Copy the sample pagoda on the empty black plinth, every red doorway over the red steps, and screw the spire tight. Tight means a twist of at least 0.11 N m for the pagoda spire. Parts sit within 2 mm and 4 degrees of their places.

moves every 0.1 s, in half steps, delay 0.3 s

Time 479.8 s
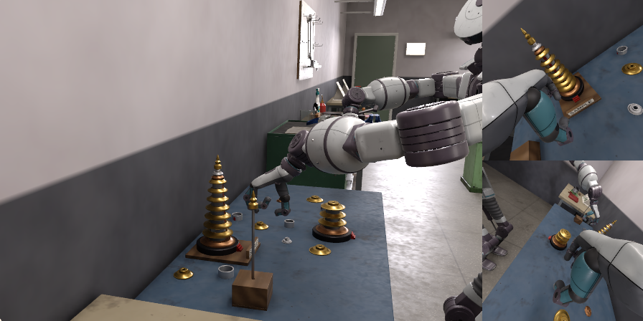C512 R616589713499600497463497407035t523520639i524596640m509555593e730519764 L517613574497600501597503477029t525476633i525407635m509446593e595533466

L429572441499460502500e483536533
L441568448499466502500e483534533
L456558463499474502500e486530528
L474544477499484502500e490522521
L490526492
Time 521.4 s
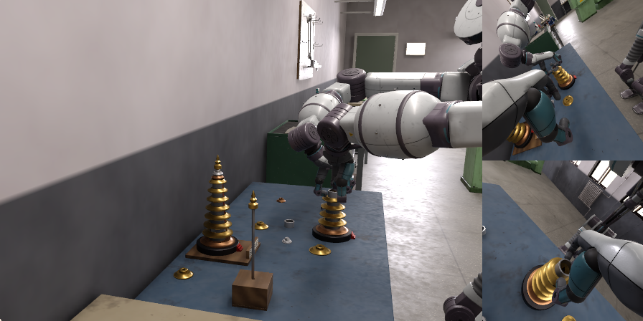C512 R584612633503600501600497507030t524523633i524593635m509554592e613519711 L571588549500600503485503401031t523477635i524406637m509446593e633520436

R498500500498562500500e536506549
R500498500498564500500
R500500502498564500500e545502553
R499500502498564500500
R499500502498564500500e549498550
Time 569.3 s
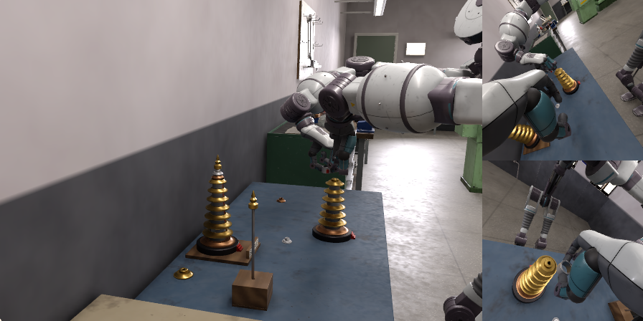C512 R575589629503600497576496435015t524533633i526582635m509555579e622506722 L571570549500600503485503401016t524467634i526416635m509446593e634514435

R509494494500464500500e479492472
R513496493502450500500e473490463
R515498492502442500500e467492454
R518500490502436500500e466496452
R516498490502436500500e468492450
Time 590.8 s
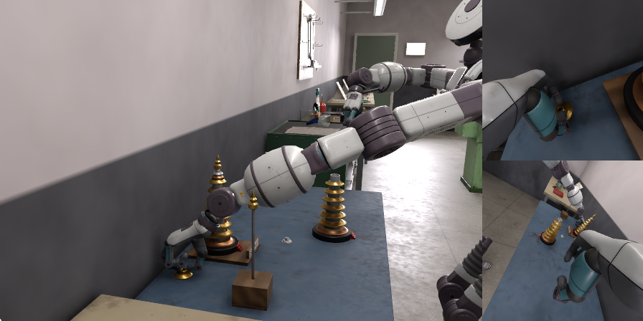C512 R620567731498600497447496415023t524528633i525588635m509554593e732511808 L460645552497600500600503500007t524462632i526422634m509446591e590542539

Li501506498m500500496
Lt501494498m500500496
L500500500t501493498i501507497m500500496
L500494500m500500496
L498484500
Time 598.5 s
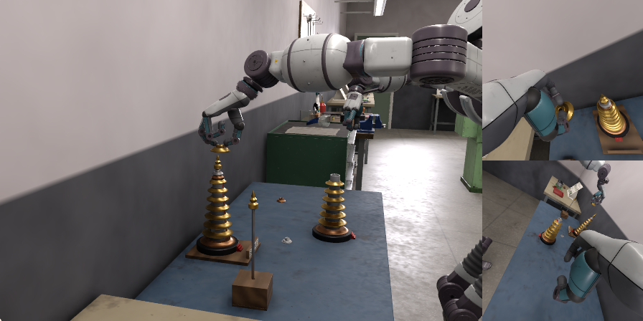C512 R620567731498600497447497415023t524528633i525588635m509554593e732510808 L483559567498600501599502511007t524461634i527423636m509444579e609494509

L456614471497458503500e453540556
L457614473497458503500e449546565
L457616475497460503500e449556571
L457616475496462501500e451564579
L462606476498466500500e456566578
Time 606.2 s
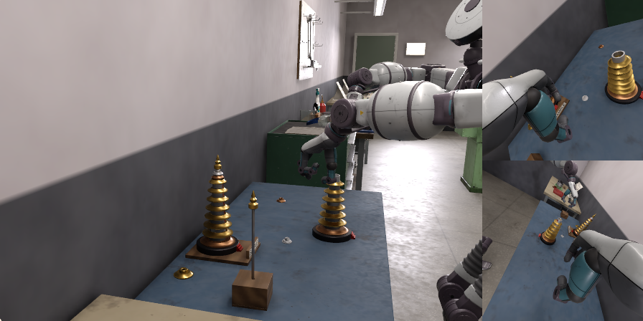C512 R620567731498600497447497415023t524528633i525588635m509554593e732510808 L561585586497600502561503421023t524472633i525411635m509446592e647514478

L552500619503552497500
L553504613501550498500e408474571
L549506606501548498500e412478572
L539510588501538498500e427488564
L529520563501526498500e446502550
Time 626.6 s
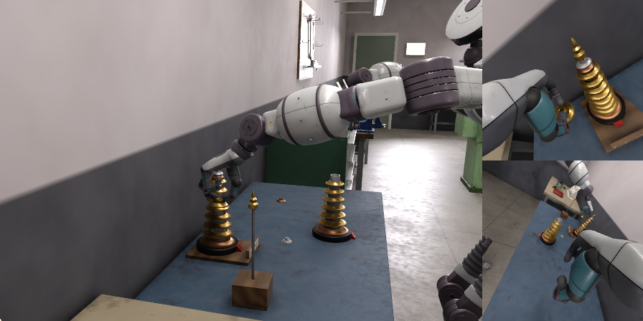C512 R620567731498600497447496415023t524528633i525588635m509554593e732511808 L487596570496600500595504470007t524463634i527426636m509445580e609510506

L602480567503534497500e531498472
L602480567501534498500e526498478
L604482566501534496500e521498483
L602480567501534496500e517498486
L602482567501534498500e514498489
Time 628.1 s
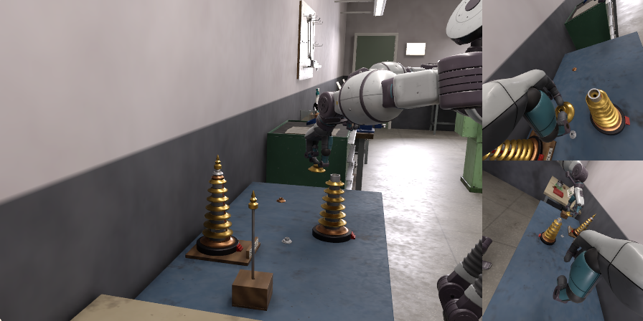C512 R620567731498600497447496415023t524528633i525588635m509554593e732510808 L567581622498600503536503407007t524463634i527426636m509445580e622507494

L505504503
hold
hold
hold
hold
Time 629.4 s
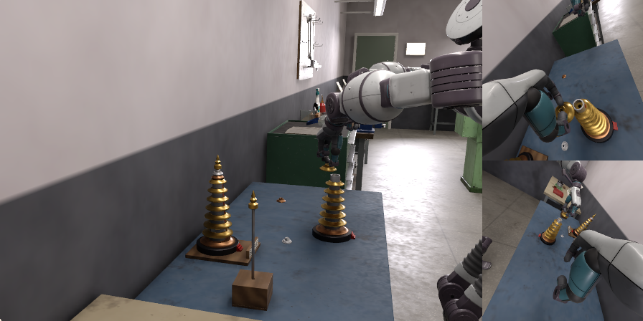C512 R620567731498600497447496415023t524528633i525588635m509554593e732510808 L577583629499600503526503404007t524463634i527426636m509445580e619507497

L522514515
L513514511
L508514506
L503516503e495498503
L500514500
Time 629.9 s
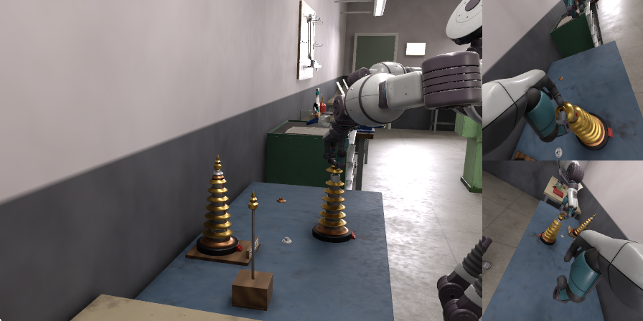C512 R620567731498600497447496415023t524528633i525588635m509554593e732510808 L583586634499600503526503404007t524463634i527426636m509445580e616507499

L500512500
L500506500
L500506498
L500504498
hold
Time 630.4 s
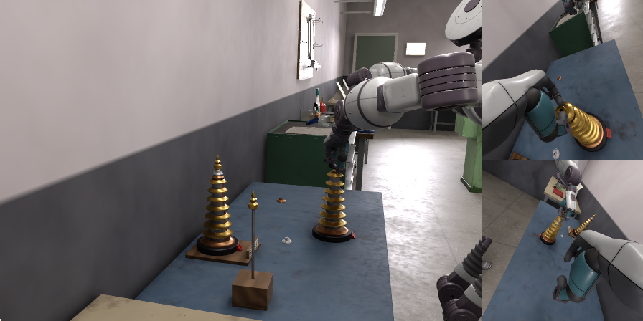C512 R620567731498600497447496415023t524528633i525588635m509554593e732511808 L584590635499600503526503404007t524463634i527426636m509445580e615508500

hold
R490510500t500503500i500496500 L500504500t501491496i501509495
R476520502t500505500i500495500 Lt500500501i500501500
R455540502i501495500 Lt500501500i500499500
R435556503i501495500
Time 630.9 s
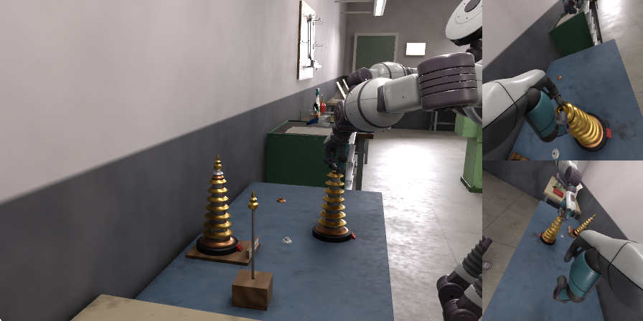C512 R620568731498600497447496415023t524528633i525588635m509554593e731511808 L584590635499600503526503404007t524463634i527426637m509445580e615508500

R418574502500498500500i501495500e406488495 Lt500502500i500498500
R407582505t500502500e397490491 Lt500502500i500498500
R403586506t500503500i500498500e392500486 Lt500506501i499494500m500500501
R404586504500500502500t500503500e393510482 Lt501505500i499491499m500501506
R405590506t500499500i500499500e397522479 L500496500t500502499i499494499m500500507
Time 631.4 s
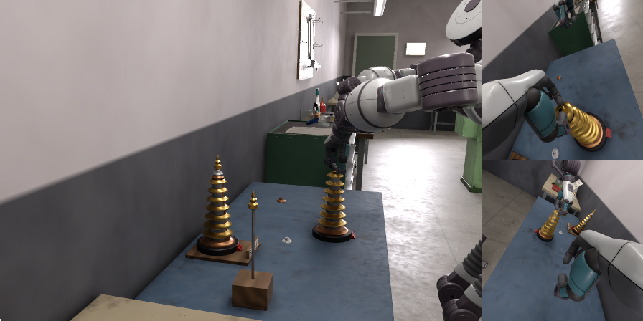C512 R605582732499600497448497415013t524533633i526580635m509554593e711508807 L584591635499600503526503404009t524465634i527424636m509445580e615508500

R403586506501498504500t500502499i500497499m500500498e400528474 L498484500t500499499i499498499m500500508
R403588506t500502500i499500500m499500500e398536468 L500474498t500497500m500500507
R402586504t500501500i500499500e404542465 L499462494t500498500m500500505
R404588504t500501500i500502500m500500501e407552460 L498460474i500501500m500500503
R405586506502500501500i500501500e414558456 L495458450500498500500m500500502
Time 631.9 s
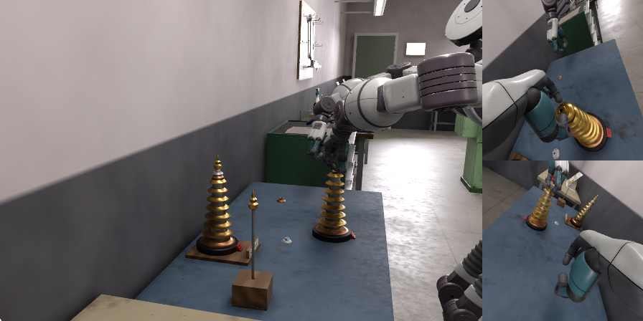C512 R582602733499600496449497414010t524535633i526578635m509554593e689512803 L584590635499600503526503404017t524468633i526416635m509445587e615508500

R409582505e417560451 L490462420502496500500
R418580502501498504500e425560452 L486468396502496500500
R436568500 L483472381500496498500
R455554502 L481474375498496499500
R476534503 L483474373498494499500
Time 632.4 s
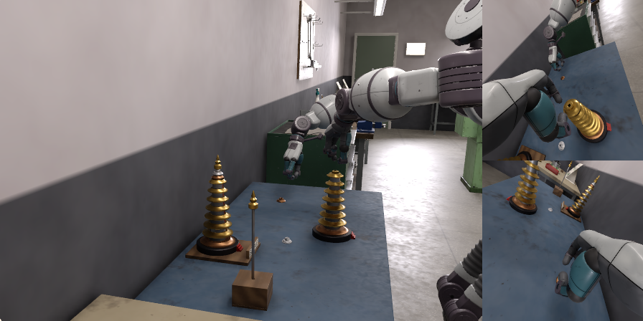C512 R556625734500600496450497414008t524538633i526578635m508554593e664526792 L582579625499600503527504404014t524466633i526417635m509446593e625507491

R490520502 L483474375500494498500
R498506500 L483474373
L483476373498496499500
L481476373498494499500
L479474375498494499500e564526485
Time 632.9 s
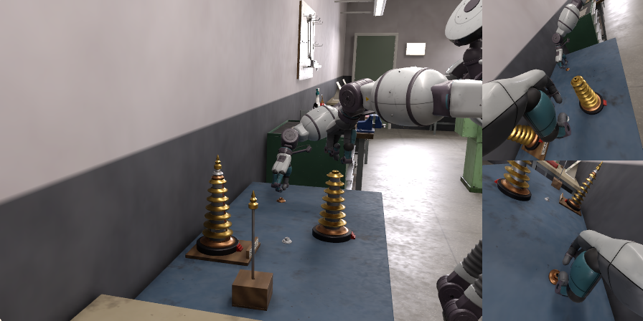C512 R546637734498600497450496413008t524538633i526579635m509554593e654536784 L577571589499600504532505405014t524466633i526418635m509446593e658517473

L482476385498496499500e551528490
L485480401498496499500
L488486431
L492494457
L494496481
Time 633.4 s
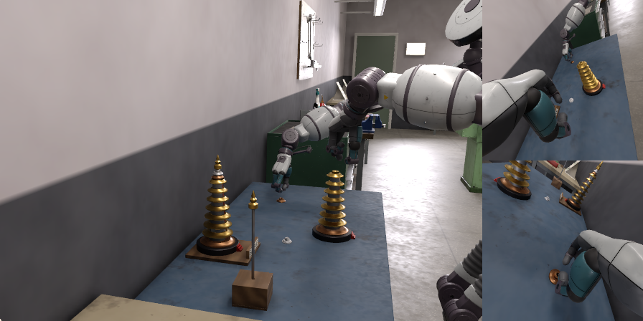C512 R546638735498600497450496413008t524538633i526579635m509554593e655536784 L573564557499600505536505407014t524466633i526418635m509446593e675524469

L497500495498498500500
hold
hold
R500504500
R500510500
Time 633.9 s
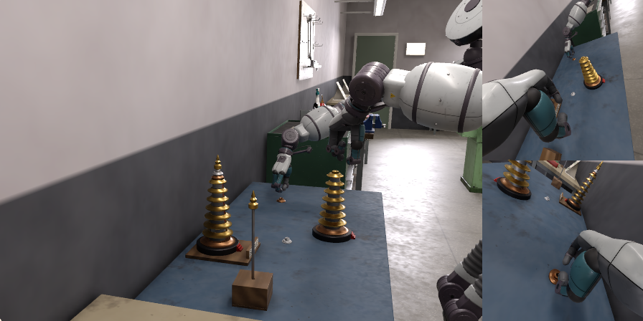C512 R546638735498600497450496413008t524538633i526579635m509554593e655536784 L571563549499600504537504407014t524466633i526418635m509446593e676525468

R500518502
R500522502
R500524500
R502524500
R502524500e494508493
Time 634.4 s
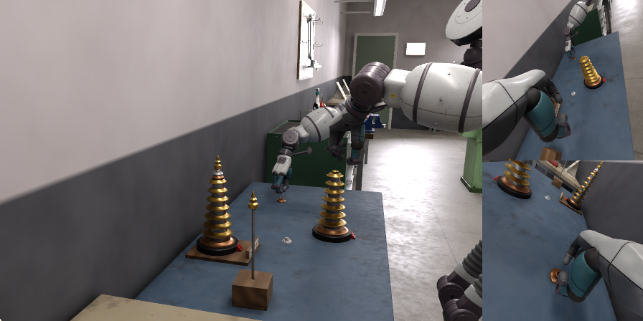C512 R546640735498600497450496413008t524538633i526579635m509554593e654538784 L572563549499600504537504407014t524466633i526418635m509446593e676525468

R500520500e492504494
R498516499e495506495
R502516500e497510497 L500500500
R500510500e500506498
Rt500500501e500504498
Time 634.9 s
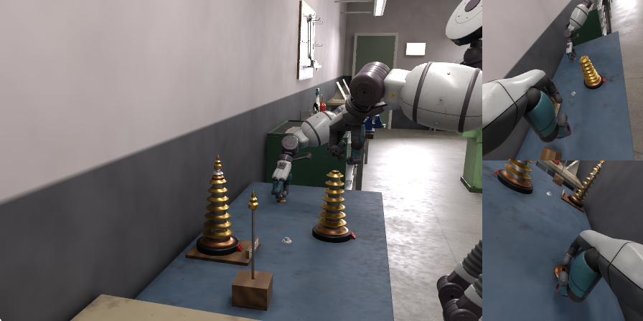C512 R546646735498600497450496413008t524538633i526579635m509554593e653541782 L572563549499600503537504407014t524466633i526418635m509446593e676525468

R500506500
hold
hold
Rt500499501
Ri499501501
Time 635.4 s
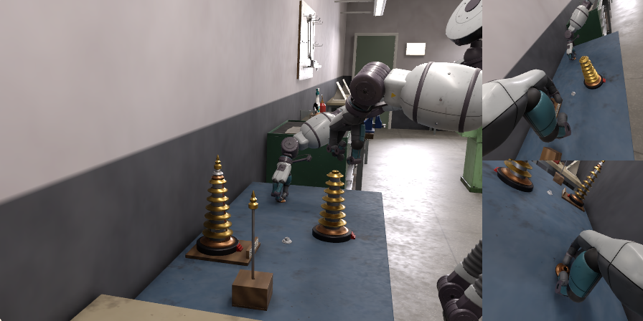C512 R546647735498600497450496413008t524538633i526578635m509554593e653542782 L572563549499600504537504407014t524466633i526418635m509446593e676525468

R502500500
R502494500t500499502
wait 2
Rt500500499
hold
Rt500503499i500498500
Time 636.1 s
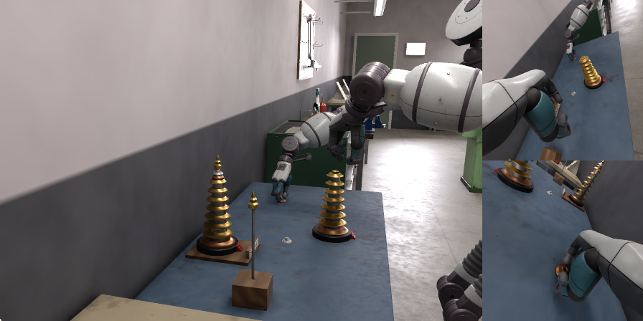C512 R546647735498600497450496413009t524537634i526579636m509554593e654541782 L572563549499600504537504407014t524466633i526418635m509446593e676525468

Rt500505500i501494500
hold
Rt500503500i501494500
Rt500498499i500499499
Rt501502498i501496497m500500499
Rt501506497i501493496m500499496
Rt501508496i501492496
Rt501506498i501495498m500500496
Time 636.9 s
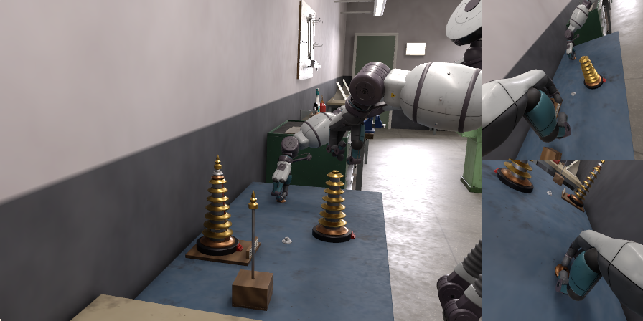C512 R546647735498600497450496413003t524540633i527574636m509554593e654541782 L572563549499600504537504407014t524466633i526418635m509446593e676525468

Rt501503499i501497499m500500496
Rm500500496
R500500500i500497498m500500496
Rt500504498i500495498m500500496
hold
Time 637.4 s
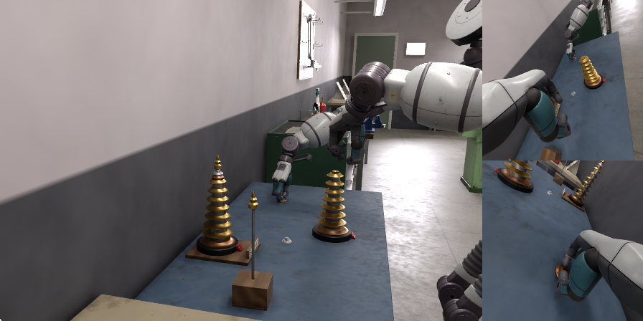C512 R546647735498600497450496413003t524540633i527574636m509554587e654541782 L572563549499600504537504407014t524466633i526418635m509446593e676525468

R500494500m500500497
R500486500
R501474496i501496498m500501498
R503462487500498500500
R509448467500492500500t500505498i501495498m500502498
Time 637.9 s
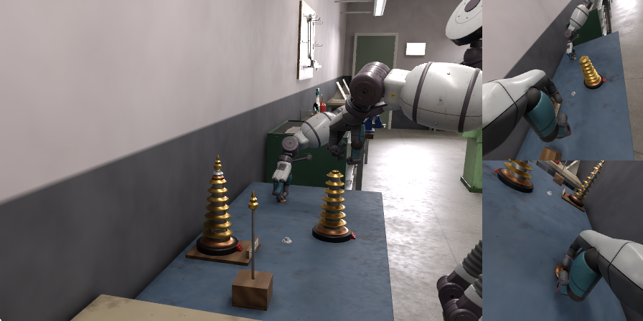C512 R546646735498600497450496413003t524540633i527573636m509554582e654541782 L571563549499600504537504407014t524466633i526418635m509446593e676525468

R516442445500486498500t501506498m500501499e495458503
R523438423500482498500t501507497i501494497e490454500
R526436408500480498500t501508497i501493496e485456495
R528438399500478498500t501509497i502492496e484460491
R528436399500476500500t501510496i502491495e478462487
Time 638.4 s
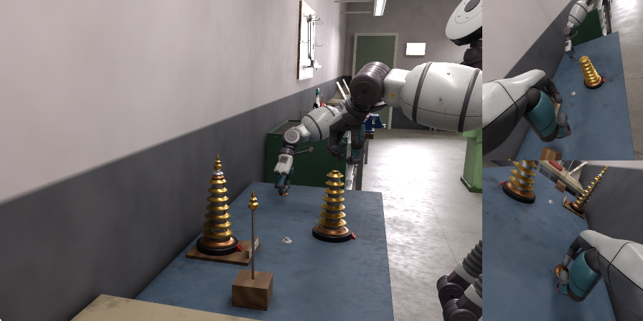C512 R549634726498600497456496410004t524540633i527573636m509556579e653532784 L572563549499600504537504407014t524466633i526418635m509446593e676525468

R529436397500476500500e476464483
R530436399500476498500e470464478
R530436399500478498500e467466475
R528436397498478499500e467468473
R528436397498476499500e464468467
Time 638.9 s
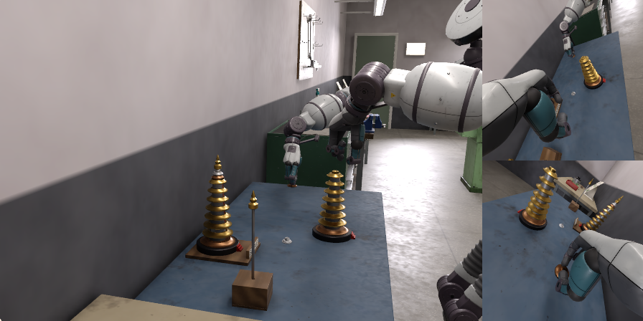C512 R556619702498600497474497404004t524541633i527574636m509556579e649523782 L571563549499600503537504407014t524466633i526418635m509446593e676525468

R529436397500476498500e463470463
R530434399500476498500e462468460
R530438399500476498500e459470454
R528438397500478500500e458470450
R528438399500478500500e460474450
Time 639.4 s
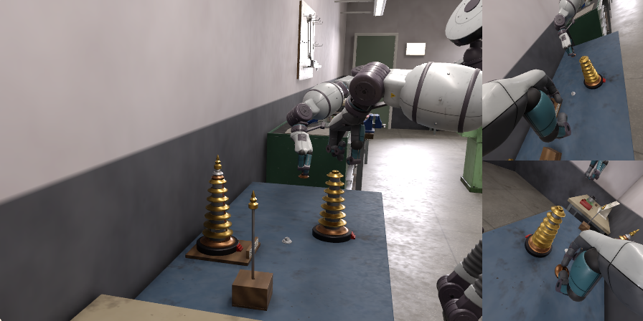C512 R563602675499600497495497400004t524541633i527574636m509556579e640514774 L571563549499600503537504407014t524466633i526418635m509446593e676525468

R528438401498478499500e461472447
R528446407498478499500e463476447
R521458423500482500500e468482452
R516474443500488498500e474494461
R509490467498494499500e487500480
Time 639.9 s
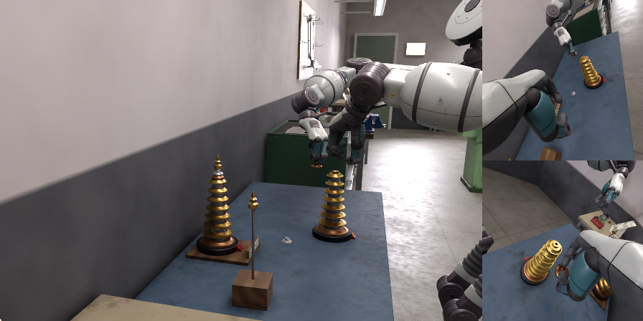C512 R571585648500600497516497401004t524541633i527574636m509556579e629506761 L572563549499600503537504407014t524466633i526418635m509446593e676525468

R504500489498496500500
R502504500500498500500
hold
hold
hold
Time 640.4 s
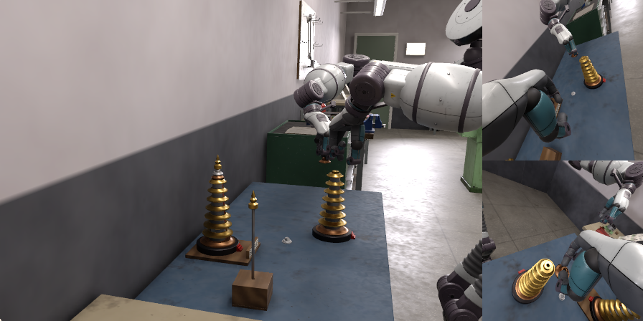C512 R575579635501600497526497404004t524541633i527574636m509556579e624503752 L571563549499600503537504407014t524466633i526418635m509446593e676525468

hold
hold
R500500500
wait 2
R506500499
R512504497
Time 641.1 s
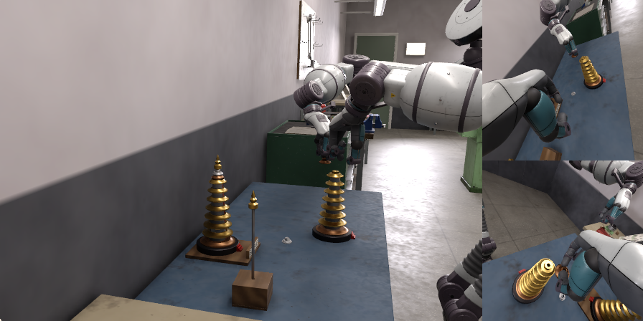C512 R575580635501600497526497404004t524541633i527574636m509556579e624503752 L571563549499600504537504407014t524466633i526418635m509446593e676525468

R522508497
R530510495
R534512494e506496509
R530514495e506496509
R522514497e503500505
R512514499e500506502
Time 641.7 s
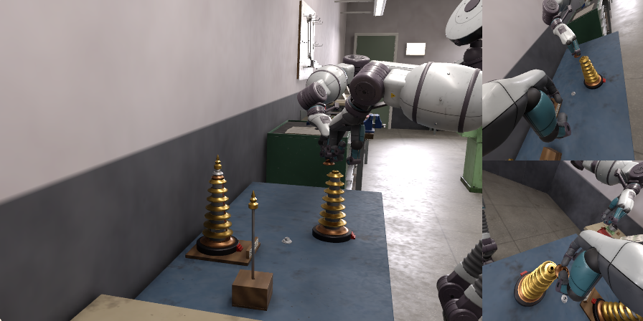C512 R579581634501600497526497404004t524541633i527574636m509556579e625504753 L571563549499600504537504407014t524466633i526418635m509446593e676525468

R506516501e500508502
R502516500e500506502
R500516500
R500514500
R498508500
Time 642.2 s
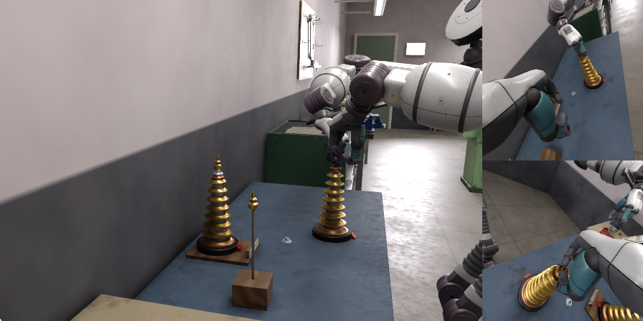C512 R584585634501600497526497404004t524541633i527574636m509556579e625504754 L571563549499600504537504407014t524466633i526418635m509446593e676525468

R500504500
R500504500
hold
hold
R500502500t501507497i500493497
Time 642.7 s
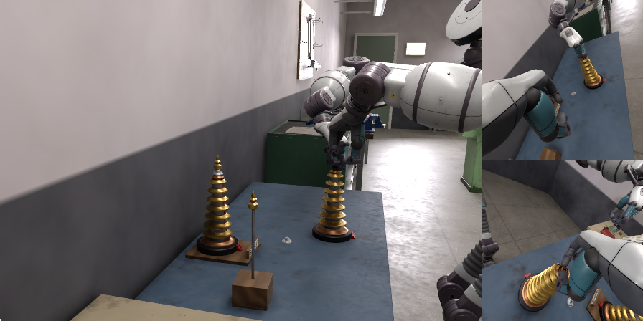C512 R584588633501600497526497404004t524541633i527574636m509556579e625505754 L572563549499600504537504407014t524466633i526418635m509446593e676525468

R500500500t500502499i500498499
Rt500499500i501500500
Ri501501500
Rt500499500i500502500
Rt500498500
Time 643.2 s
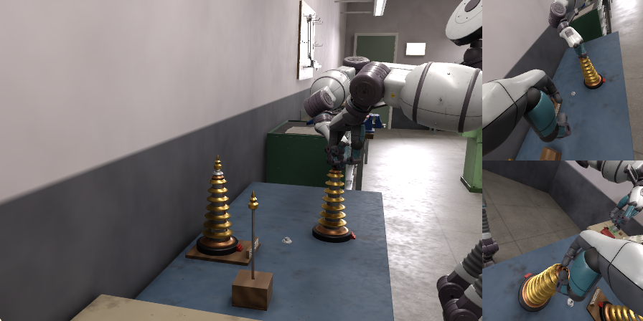C512 R584588633501600497526497404004t524540633i527574636m509556579e625505754 L572563549499600504537504407014t524466633i526418635m509446593e676525468

R500494500t500496500i499503500
R500488500t500494500i499507500m500499506
R500476500t500496500m500498509
R500466500m500498509e505480503
R500460500i499501499m500500507e504474501
R500462500m500501505e504478501
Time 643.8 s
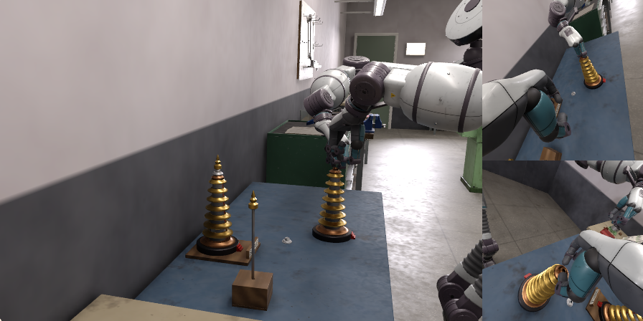C512 R584586633501600497526497404012t524535633i527580636m509555582e625505754 L571563549499600504537504407014t524466633i526418635m509446593e676525468

R500472500e502486500
R498480500m500500502
R500494500
hold
hold
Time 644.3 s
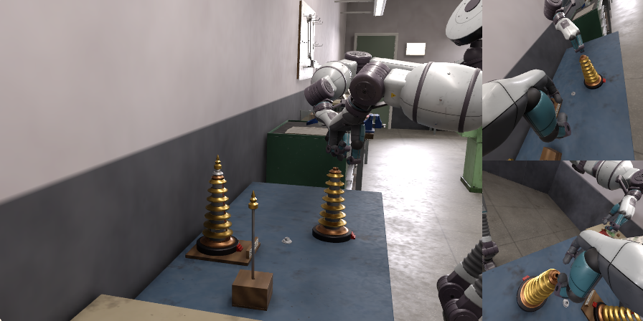C512 R584577634501600497526497404013t524534633i526582635m509554592e626499755 L572563549499600504537504407014t524466633i526418635m509446593e676525468

R488500494t500502500i500499500
R471500488t500501500i500500501
R446502478t500503499i500498499m500500499e475512463
R425508468t500501500i500499500m500501500e465516445
R413522463t500499500m500500501e460528435
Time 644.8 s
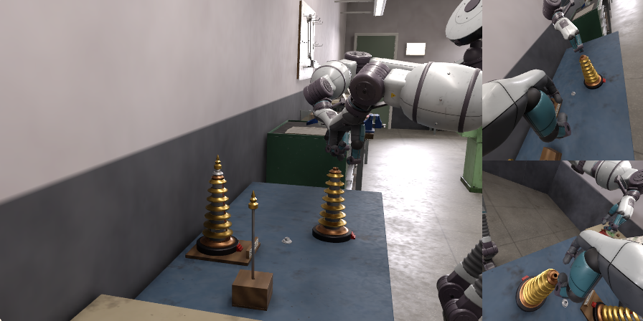C512 R582576632501600497526497404012t524535633i526582635m509554593e625500753 L572563549499600503537504407014t524466633i526418635m509446593e676525468

R414544465t500502499i500497499m500500499e460544433
R425572470t500500501i500499500m500500501e465554438
R441596477t500499500m499500500e473564447
R453610482t500503499i500497499m500500499e479570454
R457616483t500501500i500499500m501500500e483574453
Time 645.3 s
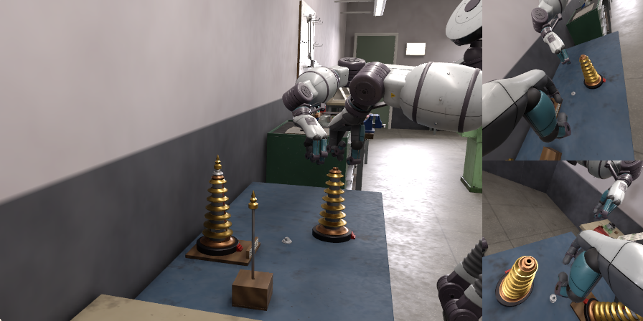C512 R561585624502600497526496404009t524537633i526579634m509554592e615510737 L571563549499600503537504407014t524466633i526418635m509446593e676525468

R457622483i500499500m501500500e486580448
R457618481t500503499i500496499m500500498e489580443
R459616483t500499500i500500501m499500501e493580442
R464610486t500500501e497574441
R471590490t500499501e501560451
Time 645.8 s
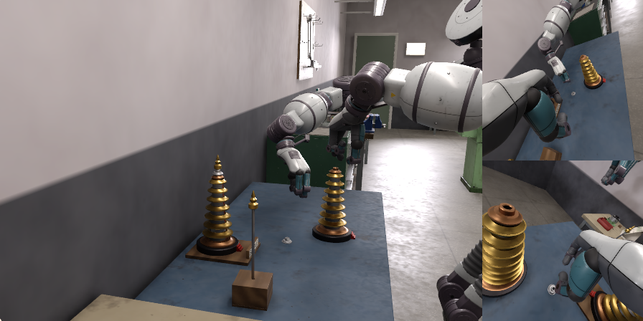C512 R550612620502600497526496404008t524538633i526578635m509554592e611526725 L571563549499600503537504407014t524466633i526418635m509446593e676525468

R482570492e502546463
R491544496e501528479
R498522499e503512493
R498506500
hold
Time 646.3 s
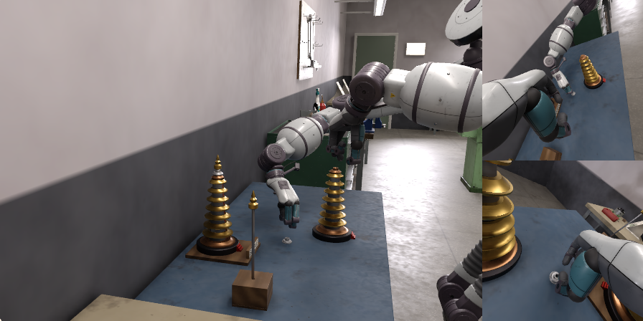C512 R542637617502600497526496404007t524538633i526578636m508554593e610546710 L571563549499600503537504407014t524466633i526418635m509446593e676525468

hold
hold
R500504500
R501508498
R501516498
R501524498
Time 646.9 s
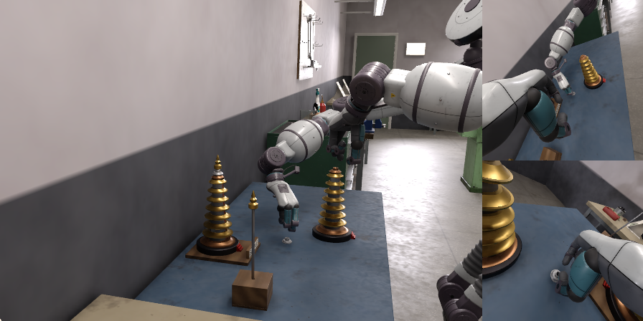C512 R542638617501600497526497404007t524538633i526578636m508554593e610546710 L571563549499600504537504407014t524466633i526418635m509446593e676525468

R500528500
R500526500
R500522500
R500522500
R500518500e501504494
